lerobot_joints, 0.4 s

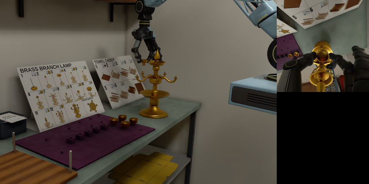R joints -3 39 -7 82 6 63 94, 808 -20 289, -6 2 -100, -17 -99 -1, 35, tips 0 -31 175, 30 100 175, 0 27 178, -30 94 177. Torso joints 559. Camera -275 1194 476, 66 -72 -23, -73 -68 5
{"j1.pos": -2.6, "j2.pos": 38.7, "j3.pos": -6.8, "j4.pos": 82.0, "j5.pos": 5.6, "j6.pos": 62.9, "j7.pos": 94.1, "grip.pos": 23, "thumb_x.pos": 0.0, "thumb_y.pos": -30.8, "thumb_z.pos": 175.1, "index_x.pos": 30.3, "index_y.pos": 99.5, "index_z.pos": 174.8, "middle_x.pos": 0.0, "middle_y.pos": 27.4, "middle_z.pos": 177.7, "ring_x.pos": -30.3, "ring_y.pos": 94.3, "ring_z.pos": 176.7, "t1.pos": 558.9}

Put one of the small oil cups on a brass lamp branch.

{"j1.pos": -2.7, "j2.pos": 39.0, "j3.pos": -6.8, "j4.pos": 82.3, "j5.pos": 5.6, "j6.pos": 62.3, "j7.pos": 94.2, "grip.pos": 13, "thumb_x.pos": 0.0, "thumb_y.pos": -17.3, "thumb_z.pos": 171.2, "index_x.pos": 30.3, "index_y.pos": 99.3, "index_z.pos": 175.0, "middle_x.pos": 0.0, "middle_y.pos": 6.5, "middle_z.pos": 171.1, "ring_x.pos": -30.3, "ring_y.pos": 94.2, "ring_z.pos": 176.8, "t1.pos": 558.9}
